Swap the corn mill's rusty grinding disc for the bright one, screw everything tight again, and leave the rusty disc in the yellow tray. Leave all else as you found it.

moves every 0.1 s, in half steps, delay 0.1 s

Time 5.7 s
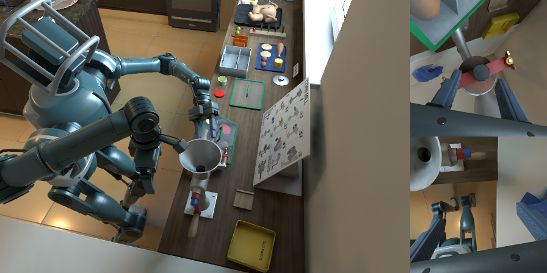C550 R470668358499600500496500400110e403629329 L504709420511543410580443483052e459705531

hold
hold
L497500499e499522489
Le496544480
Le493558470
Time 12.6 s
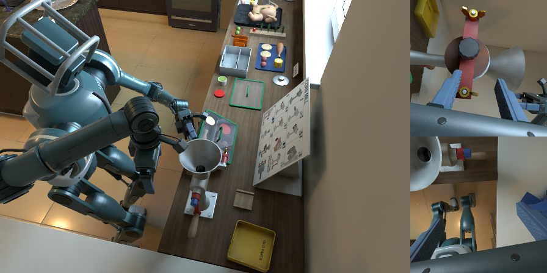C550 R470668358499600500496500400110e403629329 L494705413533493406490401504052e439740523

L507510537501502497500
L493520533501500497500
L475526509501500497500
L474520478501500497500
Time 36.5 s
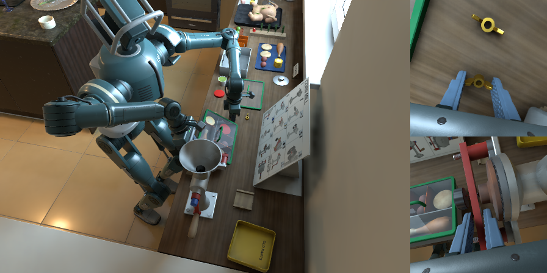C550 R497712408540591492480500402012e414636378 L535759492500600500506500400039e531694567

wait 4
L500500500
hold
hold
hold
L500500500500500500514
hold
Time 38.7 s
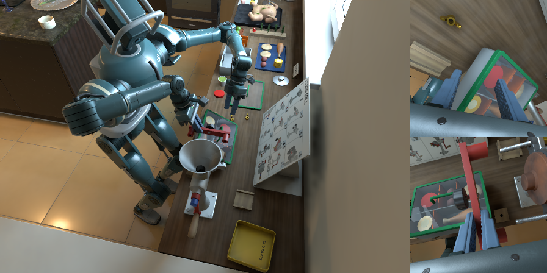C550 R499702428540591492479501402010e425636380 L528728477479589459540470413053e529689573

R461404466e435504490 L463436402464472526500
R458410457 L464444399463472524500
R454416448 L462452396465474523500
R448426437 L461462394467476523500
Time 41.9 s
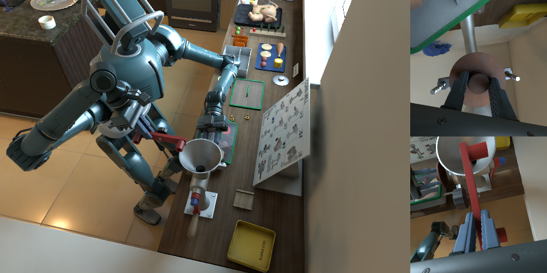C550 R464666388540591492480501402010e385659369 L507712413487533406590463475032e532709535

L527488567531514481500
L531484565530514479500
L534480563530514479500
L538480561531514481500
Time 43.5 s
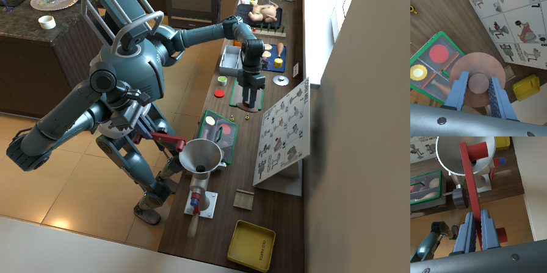C550 R464666388540591492480501402010e385659369 L546697455502596473547476415032e533665542

L564466527530512479500
L565468528531512481500
L564468529531512481500
L559468534531512481500
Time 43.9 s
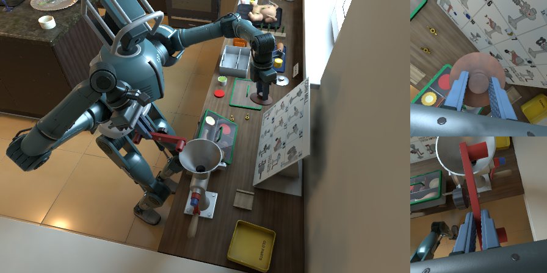C550 R464666388540591492480501402010e385659369 L560691461514599494537489408032e531658534

L551470536526512481500
L532482526517508489500
L513492511
hold
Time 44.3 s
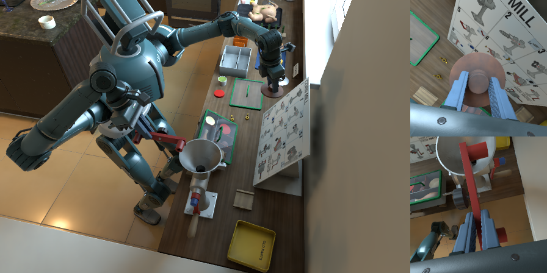C550 R464666388540591492480501402010e385659369 L569686466524597508530501404032e528654529

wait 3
L497498499
hold
L497498499
hold
hold
B501499498
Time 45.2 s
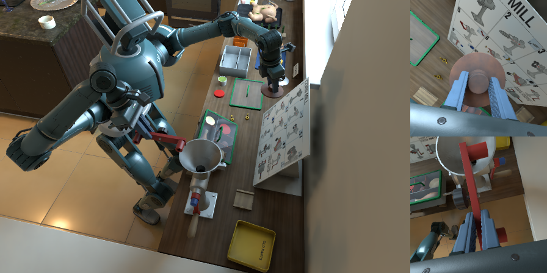C550 R464666388540591492480501402010e385659369 L568686466524597508530501405032e528654529

B505494491
B512488480
B518481469
B523475459
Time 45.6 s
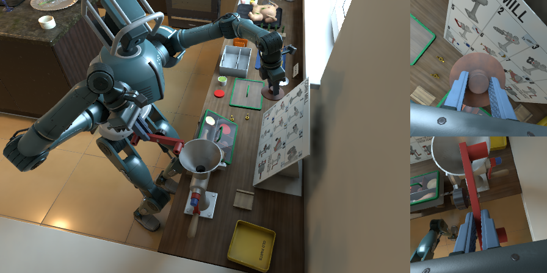C550 R462666385540591491477501403010e383659367 L569686460524597507527500404032e530654523

B527470451
B531466445
L499498498 B533463441
B534462438
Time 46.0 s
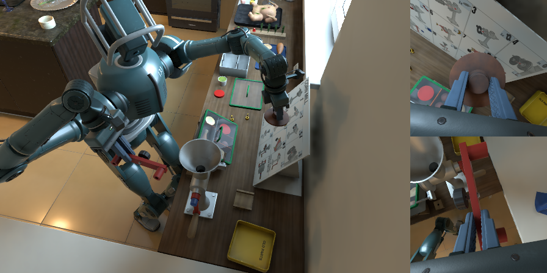C550 R451666365538591486464501407010e371659358 L567686425525597504514500401032e537654493

B534462438
L498496501499500498500 B533463439
B531465443
B529468448
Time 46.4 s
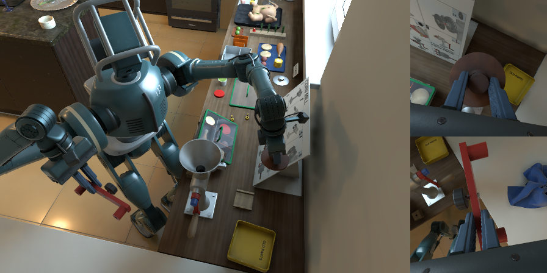C550 R433666341535591480448501415010e352659349 L557686379526597500496501400032e540654452

B525472456
B520478464
B514485474
B508492485
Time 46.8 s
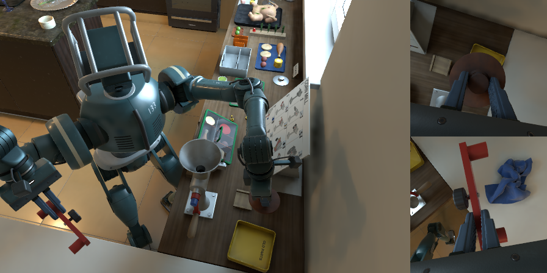C550 R416666325532591475437501422010e337660344 L545686346526597496483501401032e538654421

hold
hold
hold
hold
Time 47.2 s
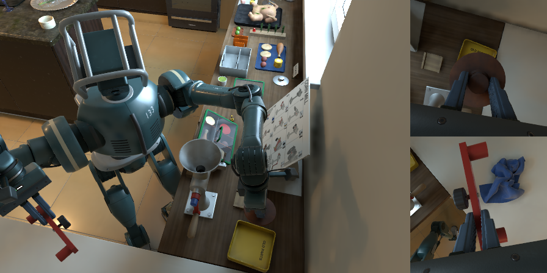C550 R413666323532591474435501424010e335659343 L542686341526597495480500402032e537654416

hold
L509518520
L519542540
L525570546
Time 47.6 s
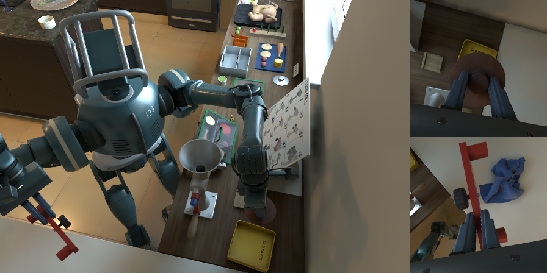C550 R413666323532591474435501424010e335659343 L542687342526597495480500402032e538655417

L519588535
L506600511
L495602487
L489602472
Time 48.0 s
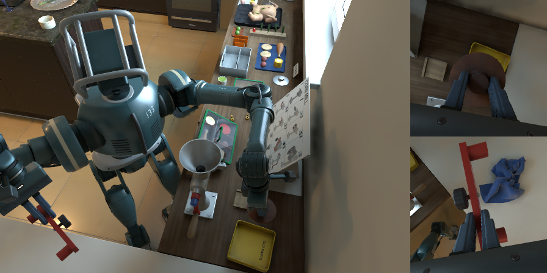C550 R413666323532591474435501424010e335659343 L546705349525597495480500402032e547663425

L486602466
L486600466
L487598471
L490584478
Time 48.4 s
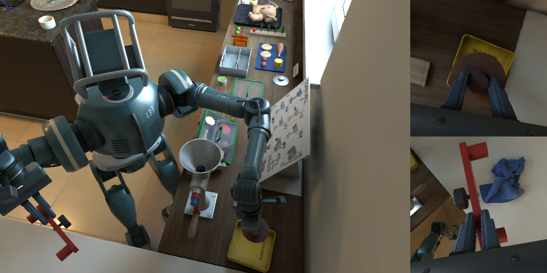C550 R413666323532591474435501424010e335659343 L544727342525597495480500402032e546673419

L496566488
L498536496
hold
hold
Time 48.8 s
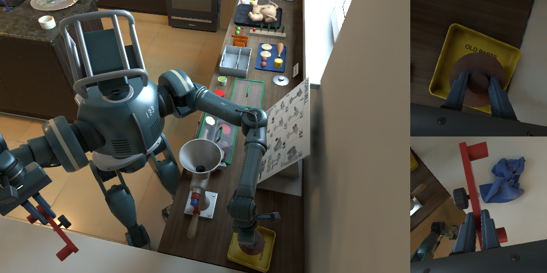C550 R413666323532591474435501424010e335659343 L542742339525597495480500402032e545680416

L500496500
hold
L500500500
L500520500
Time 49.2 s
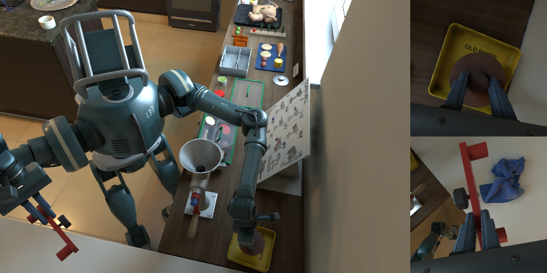C550 R413666323532591474435501424010e335659343 L542742339525597495480500402032e545680416

L501542502
L501552502
L500548500499500498500
L500538500
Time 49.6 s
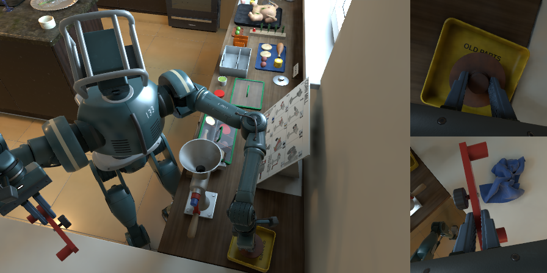C550 R413666323532591474435501424010e335659343 L543750339525597495480500402032e545684415

L500526500
L500512500
hold
hold
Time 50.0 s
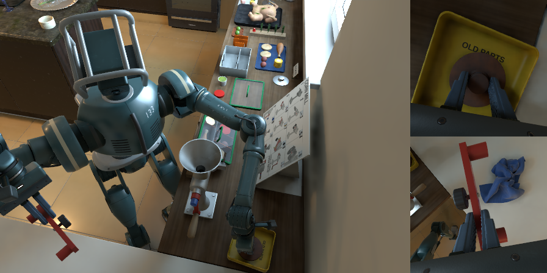C550 R413666323532591474435501424010e335659343 L543755339526597494480499402032e544687415

L500498500500500500500
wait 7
L500498500500500500520
L500500500
hold
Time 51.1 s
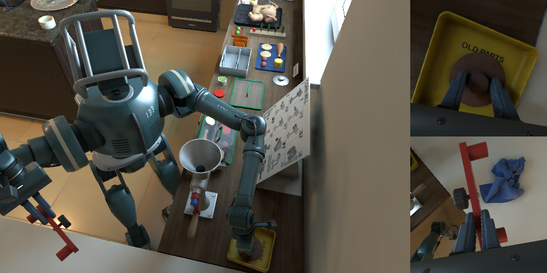C550 R413666323532591474435501424010e335659343 L543755339525597494480499402046e544687415

hold
L500500500500500500504
L495484503502500499500
L488458507502502499500
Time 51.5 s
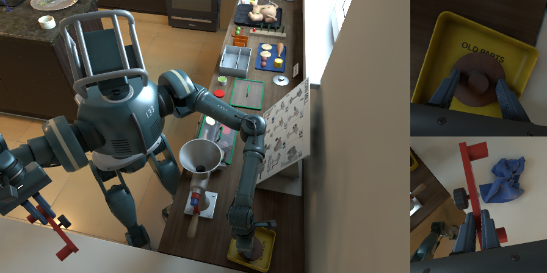C550 R413666323532591474435501424010e335659343 L543755339525597494480499402056e544687415

L491432521500504500500
L504422541499506498500
L520422558501508497500
L528430569501510497500
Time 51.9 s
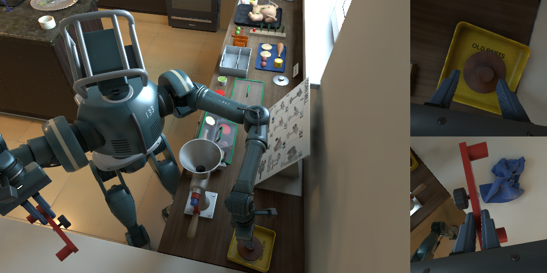C550 R413666323532591474435501424010e335659343 L542741345527596493477500403056e547681419

L535436574498510496500
L537440578498510496500
L536440576501510497500
L536440576501508497500
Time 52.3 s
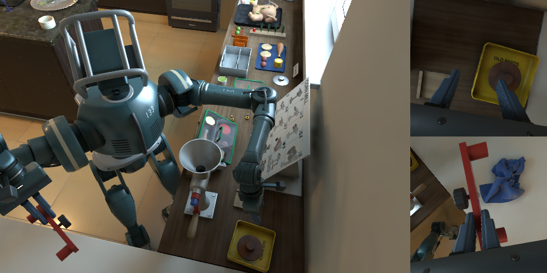C550 R413666323532591474435501424010e335659343 L549728360528595490470499405056e554674436

L535438574501508497500
L534436575499510498500
L533434573498510496500
L532434571500508496500
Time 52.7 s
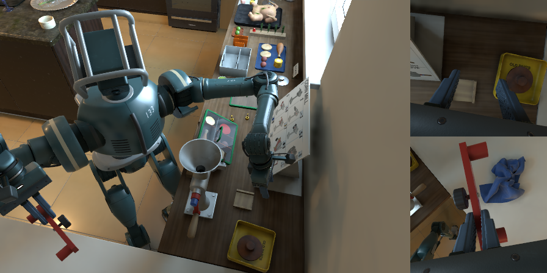C550 R413666323532591474435501424010e335659343 L557714376529595488463499407056e557671454

L529436566501508497500
L525444559501508497500
L517462541
L508484519
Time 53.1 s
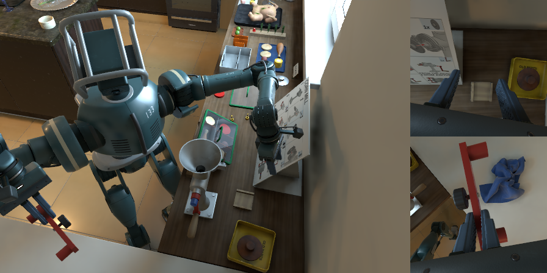C550 R413666323532591474435501424010e335659343 L563702389531594485458500409056e557670468

hold
hold
hold
B498502502
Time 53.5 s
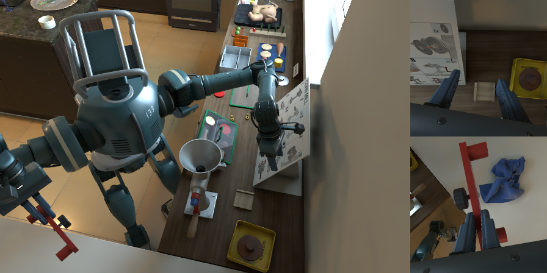C550 R413666323532591474435501424010e335659343 L563701390531594486458500409056e557669470

B495505508
B489511516
B483516524
B477522531
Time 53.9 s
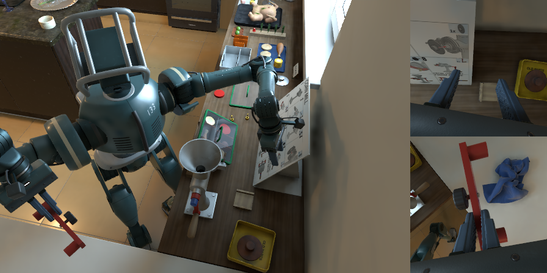C550 R417666326532591475437501422010e337659344 L565701398532594487461501408056e556669475

B473526537
B469530543
B465532547
B462534551
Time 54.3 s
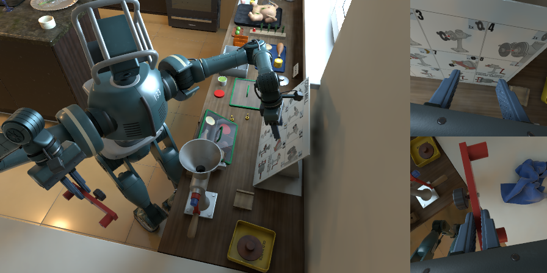C550 R431666342535591479447501415010e349659350 L571701430533594491471500404056e554669503

B461535553
B461536554
B461536553
B462535551
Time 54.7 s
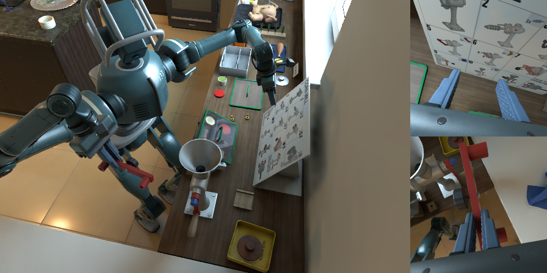C550 R447666366538591485460501408010e365659361 L572701474534594496486500401056e544669543

B464533548
B468530544
B472526539
B476522533
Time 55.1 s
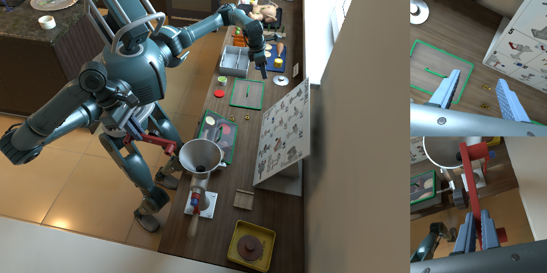C550 R458666389539591490473501404010e378659373 L567701513535594500500500400056e529669579

B481518526
B487513519
B493507511
L501500497
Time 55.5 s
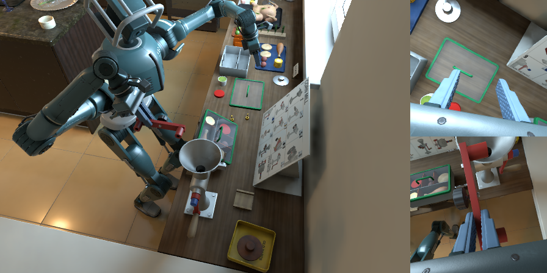C550 R463666401540591492480501402010e384659381 L563701532534594502507500400056e519669598

hold
hold
hold
hold
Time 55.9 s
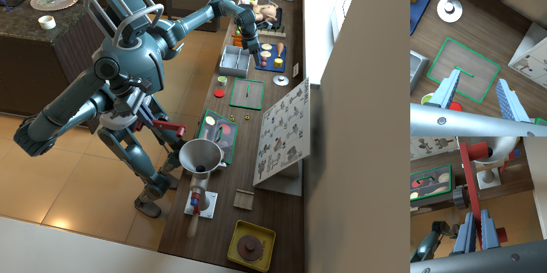C550 R463666401540591493480501402010e385659381 L562701532534594503507500400056e518669599

L521518518
L543536538
L560552556
L566558564
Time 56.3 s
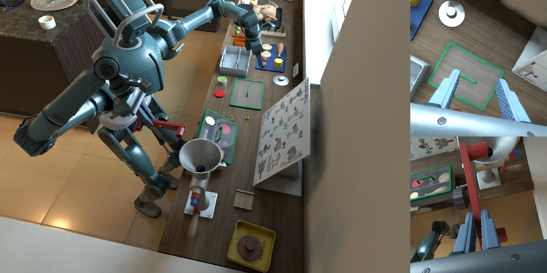C550 R463666401540591493480501402010e385659381 L568706537534594503507500400056e517671601

L568560568
L568558568
L569556569
L569554569
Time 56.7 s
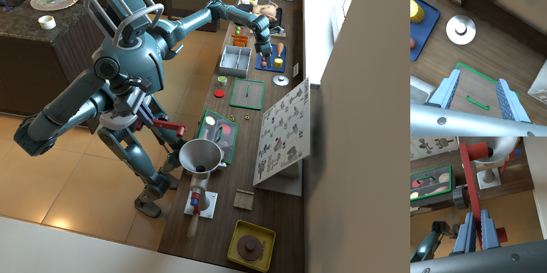C550 R463666401540591493480501402010e385659381 L583718551534594503507500400056e515677605

L568556570
L566560564
L563570554499502498500e515510485
L559576541
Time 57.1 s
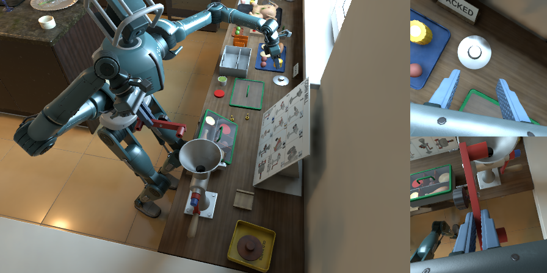C550 R463666401540591493480501402010e385659381 L597730565534594503507500400056e515681606

L547570527
L532560512
L514534501
L504512500
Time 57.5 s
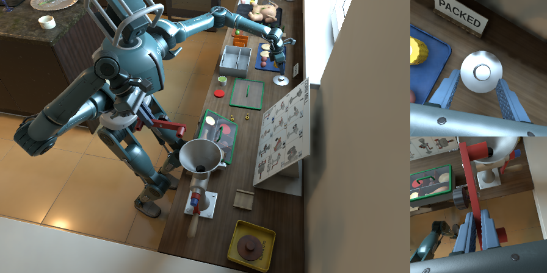C550 R463666401540591493480501402010e385659381 L606744570534594502506500400056e519684601

hold
hold
L499500498
hold
L503512496
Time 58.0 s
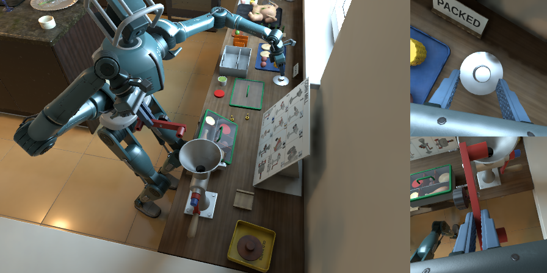C550 R463666401540591493480501402010e385659381 L606745570535594502506500400056e519684601

L509536488
L515554485
L516552491
L512536498
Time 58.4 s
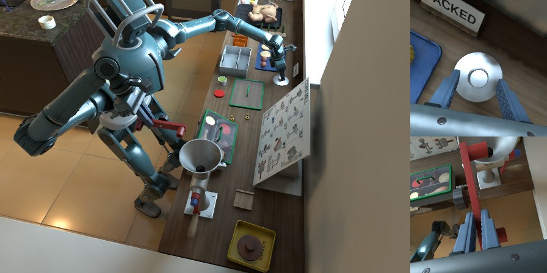C550 R463666401540591493480501402010e385659381 L608752568534594502506500400056e521686598

L505516502
hold
hold
L500500500500500500460
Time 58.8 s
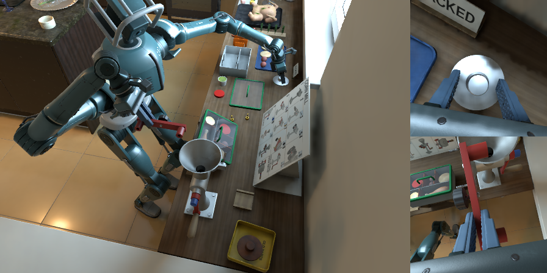C550 R463666401540591493480501402010e385659381 L609756568535594502506500400056e522688596

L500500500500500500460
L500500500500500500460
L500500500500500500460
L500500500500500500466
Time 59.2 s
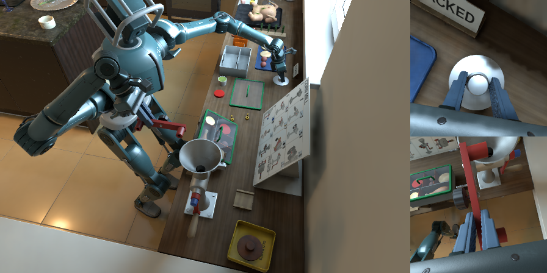C550 R463666401540591493480501402010e385659381 L609756568535594502506500400032e522688596

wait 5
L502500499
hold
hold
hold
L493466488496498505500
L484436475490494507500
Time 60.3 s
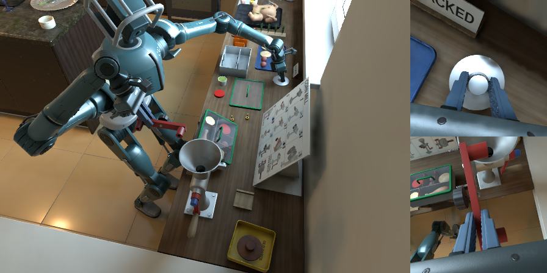C550 R463666401540591493480501402010e385659381 L608754567533594501507499400032e522688596

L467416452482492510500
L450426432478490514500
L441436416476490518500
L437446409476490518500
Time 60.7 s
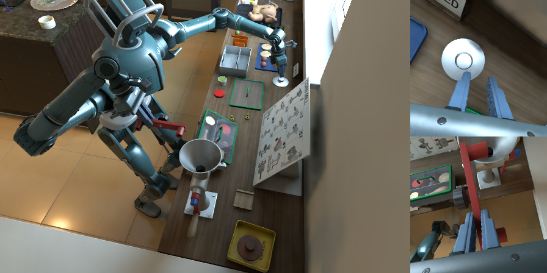C550 R463666401540591493480501402010e385659381 L601740556527596492513488402021e521684598

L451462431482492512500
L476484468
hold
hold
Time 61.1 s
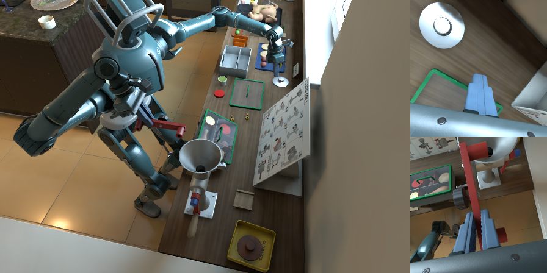C550 R463666401540591493480501402010e385659381 L593733545520596483518479404000e520682599

hold
L513510529509504495540
L529520562517508489540
L539534586524512485540
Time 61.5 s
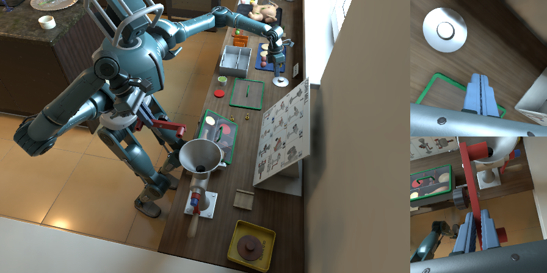C550 R463666401540591493480501402010e385659381 L595735549522597486516483403005e520682599

L540542590527512483540
L534546568524510485538
L528544539517508489500
L517528516510506493500
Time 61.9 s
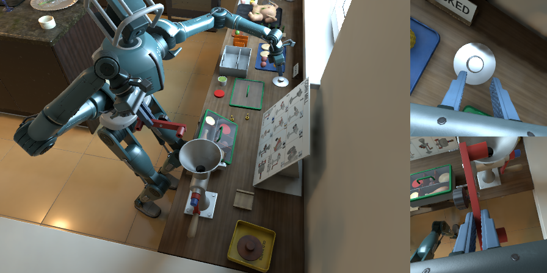C550 R463666401540591493480501402010e385659381 L603743564532595500507497400041e519685601

hold
L500500500
hold
hold
hold
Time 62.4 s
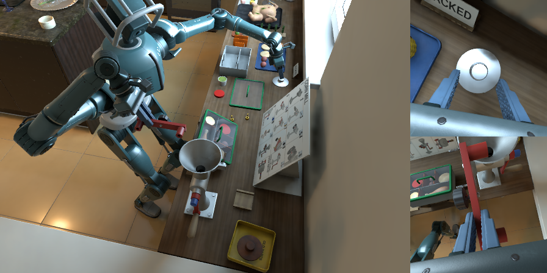C550 R463666401540591493480501402010e385659381 L604746565534594502505500400056e519686600

hold
L499500503
hold
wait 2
L510522497
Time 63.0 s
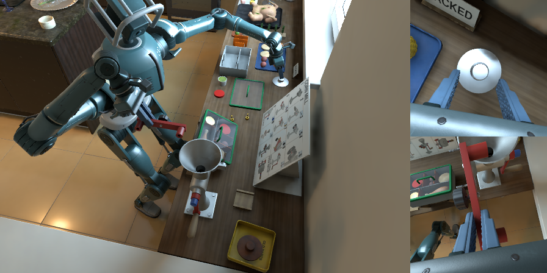C550 R463666401540591493480501402010e385659381 L604746566534594502505500400056e519686600

L518546495
L519552497
L513540500
L507522501
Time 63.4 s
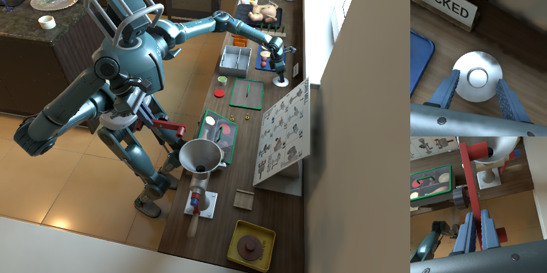C550 R463666401540591493480501402010e385659381 L607754565534594502505500400056e522689596

hold
hold
L501500502500500500460
L501500502500500500460
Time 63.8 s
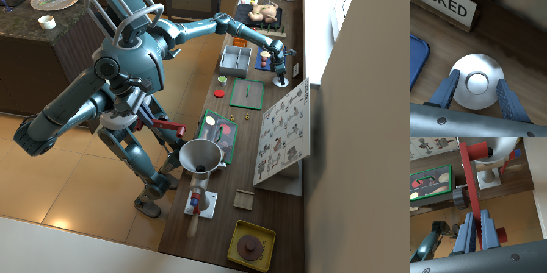C550 R463666401540591493480501402010e385659381 L608756565534594502505500400056e522689596

L500500500500500500460
L500498500500500500460
L500498500500500500464
hold
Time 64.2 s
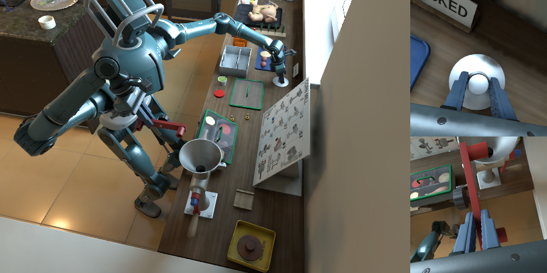C550 R463666401540591493480501402010e385659381 L608756565534594502505500400031e522689596

hold
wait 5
L493464492493498504500
L484432479488494507500
L471414454481492510500
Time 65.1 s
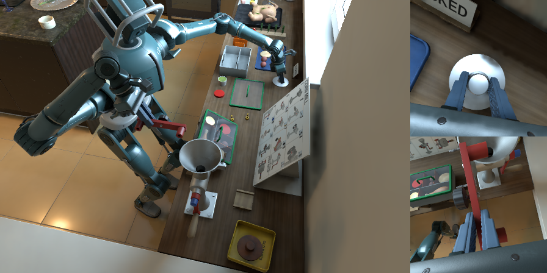C550 R463666401540591493480501402010e385659381 L607752564532595499506497400031e522687597

L455418433478490514500
L447424419477490517500e496472502
L442432413477490517500e498478501
L439442408477490517500e499480498
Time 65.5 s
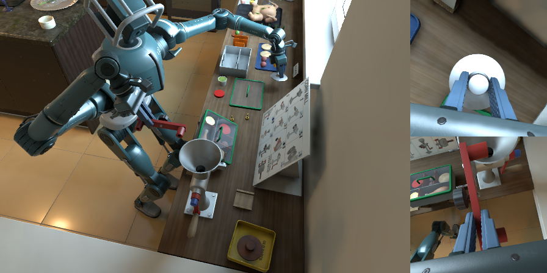C550 R463666401540591493480501402010e385659381 L598736550523597487514484402031e521683598

L437448404475490516500
L435452405475490516500
L434454404476488518500
L433456402476488518500
